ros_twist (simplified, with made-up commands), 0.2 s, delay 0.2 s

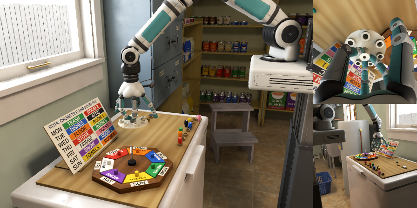R 610 253 154, 0 -1 -100, 3 100 -1, 21, tips 0 -20 146, 90 -29 145, 10 14 146, -10 14 146, -89 -29 145. Base. Camera 162 1226 568, 31 -89 -32, -94 -33 -1

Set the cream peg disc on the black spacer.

twist: {linear: {x: -0.086, y: 0.215, z: 0.027}, angular: {x: -0.01, y: 0.00, z: -0.04}}
gripper: {position: 0.006}
thumb: {thumb_x: 0.000, thumb_y: 0.000, thumb_z: 0.000}
index: {index_x: 0.000, index_y: 0.000, index_z: 0.000}
middle: {middle_x: 0.000, middle_y: 0.000, middle_z: 0.000}
ring: {ring_x: 0.000, ring_y: 0.000, ring_z: 0.000}
little: {little_x: 0.000, little_y: 0.000, little_z: 0.000}
cmd_vel: {linear: {x: 0.000, y: 0.000}, angular: {z: 0.00}}
